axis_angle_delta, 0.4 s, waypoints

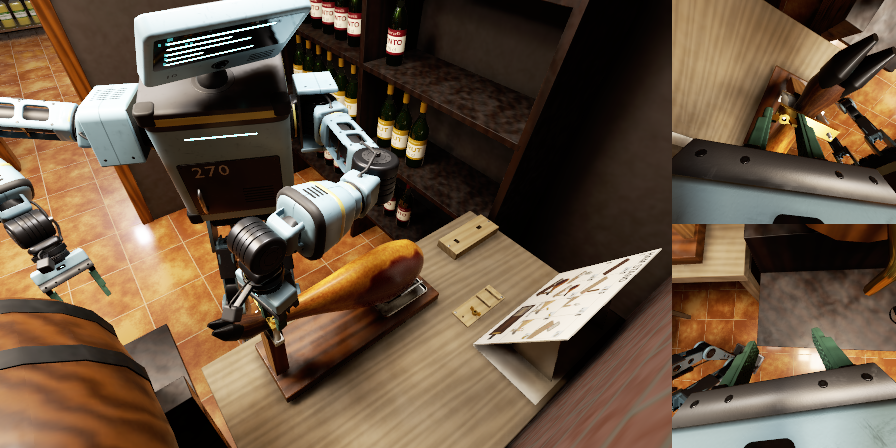R 338 -368 175, 42 32 -85, 61 -79 1, 75. L 546 79 309, 0 1 -100, -79 -61 -1, 32. Base. Camera 944 121 942, -70 14 -70, 19 98 1

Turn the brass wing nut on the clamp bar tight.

right position: 0.0 0.0 0.0
left position: -0.1 0.1 0.0; rotation: -0.01 0.01 -1.00 53.4; gripper: 0.0
base: 0.0 0.0 0.0
